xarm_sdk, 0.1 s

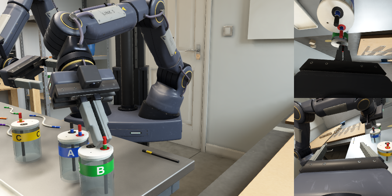R 418 -133 992, 22 97 -9, 91 -24 -34, 110. L 697 69 922, 51 43 -74, -64 77 0, 5. Camera 1102 178 1067, -98 -8 -19, -8 100 0
right.set_servo_cartesian([418.3, -132.9, 992.0, -104.4, -69.5, 0.5])
right.set_gripper_position(849)
left.set_servo_cartesian([697.0, 68.6, 921.8, -180.0, 41.9, -140.2])
left.set_gripper_position(37)

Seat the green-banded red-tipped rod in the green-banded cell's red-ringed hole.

right.set_servo_cartesian([418.6, -132.9, 992.0, -104.6, -69.6, 0.7])
left.set_servo_cartesian([697.0, 68.7, 920.0, -180.1, 41.8, -140.3])
left.set_gripper_position(153)
